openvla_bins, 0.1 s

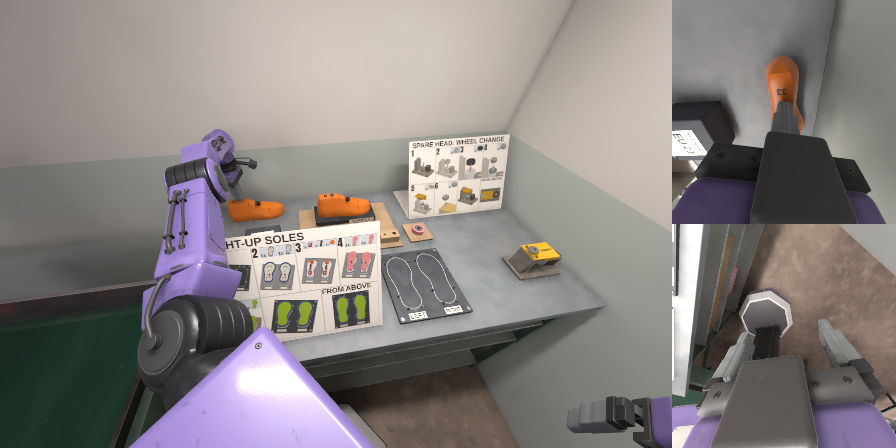R 377 299 289, 0 70 71, 75 47 -46, 94. L -374 -106 861, 0 70 71, 4 -71 70, 0. Base. Head 41 45. Camera 647, 0 -70 -71

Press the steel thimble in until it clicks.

128 128 128 128 128 128 255 128 130 130 128 128 128 0 128 128 128 128 128
